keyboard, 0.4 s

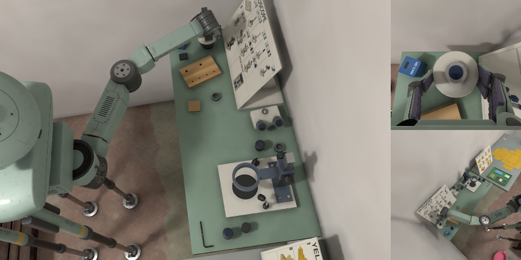R -68 1218 1025, -6 86 50, 99 0 12, 85. Base. Camera 1295, -9 90 42, 100 10 0

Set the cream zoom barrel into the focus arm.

> r10 s2 x10
